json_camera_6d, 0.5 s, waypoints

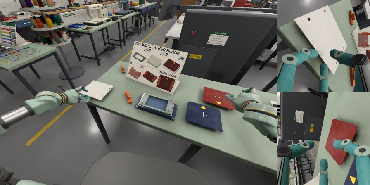R 520 22 574, 46 -24 85, -44 78 45, 46, tips 0 -31 147, 27 16 147, -27 16 147. L -350 15 733, 31 -11 94, 23 -96 -19, 29, tips 0 23 147, 20 -11 147, -20 -11 147. Base. Camera 1430, 0 -72 -69
{"right": {"position": [0.520, 0.022, 0.574], "rotation": [0.770, 0.584, -0.258, -0.437, 0.777, 0.454], "gripper": 0.046, "thumb": [0.000, -0.031, 0.147], "index": [0.027, 0.016, 0.147], "middle": [-0.027, 0.016, 0.147]}, "left": {"position": [-0.350, 0.015, 0.733], "rotation": [-0.922, -0.275, 0.272, 0.229, -0.955, -0.186], "gripper": 0.029, "thumb": [0.000, 0.023, 0.147], "index": [0.020, -0.011, 0.147], "middle": [-0.020, -0.011, 0.147]}, "base": [0.000, 0.000, 0.000]}

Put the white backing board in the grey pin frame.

{"right": {"position": [0.498, 0.054, 0.590], "rotation": [0.883, 0.327, -0.338, -0.390, 0.910, -0.141], "gripper": 0.046, "thumb": [0.000, -0.031, 0.147], "index": [0.027, 0.015, 0.147], "middle": [-0.027, 0.015, 0.147]}, "left": {"position": [-0.350, 0.015, 0.733], "rotation": [-0.922, -0.274, 0.273, 0.229, -0.955, -0.186], "gripper": 0.030, "thumb": [0.000, 0.023, 0.146], "index": [0.020, -0.012, 0.146], "middle": [-0.020, -0.012, 0.146]}, "base": [0.000, 0.000, 0.000]}
